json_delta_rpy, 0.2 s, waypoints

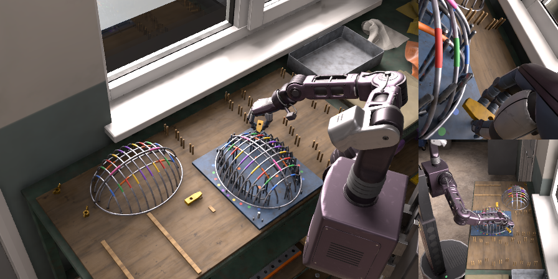R 366 -475 61, 1 -2 -100, 99 17 1, 14, tips 13 27 105, 20 53 105, 5 53 105, -8 35 47, -18 35 43. Base. Camera 123 711 1269, 22 -65 -73, -93 -36 3

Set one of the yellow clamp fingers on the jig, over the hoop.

{"arm": {"position": {"x": 0.0, "y": 0.0, "z": -0.4}, "rotation": {"roll": -0.1, "pitch": 0.0, "yaw": 0.1}, "grip": 0.00, "thumb": {"thumb_x": 1.0, "thumb_y": 11.7, "thumb_z": -3.3}, "index": {"index_x": -1.6, "index_y": -5.5, "index_z": -1.1}, "middle": {"middle_x": -0.2, "middle_y": -5.6, "middle_z": -2.1}, "ring": {"ring_x": -0.1, "ring_y": -0.7, "ring_z": 0.5}, "little": {"little_x": 0.3, "little_y": 0.0, "little_z": 0.0}}}
